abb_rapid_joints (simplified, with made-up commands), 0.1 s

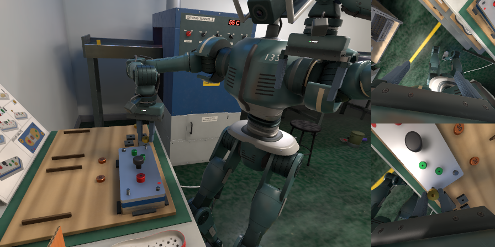R joints 74 49 -76 116 -99 96 -153, 402 -188 105, 0 0 -100, 62 -78 0, 27. L joints 121 56 -69 136 -42 106 -89, 215 193 334, 0 0 -100, 0 -100 0, 110. Torso joints 387. Base. Camera 772 347 444, -66 -63 -40, -71 70 6
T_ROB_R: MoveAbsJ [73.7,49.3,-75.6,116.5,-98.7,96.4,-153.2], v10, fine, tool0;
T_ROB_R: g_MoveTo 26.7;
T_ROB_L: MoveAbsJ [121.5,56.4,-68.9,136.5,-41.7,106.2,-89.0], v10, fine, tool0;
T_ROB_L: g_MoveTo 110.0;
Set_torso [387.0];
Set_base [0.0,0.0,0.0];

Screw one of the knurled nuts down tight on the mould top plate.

T_ROB_R: MoveAbsJ [73.1,49.3,-75.9,116.4,-99.3,95.9,-153.3], v30, fine, tool0;
T_ROB_R: g_MoveTo 0.2;
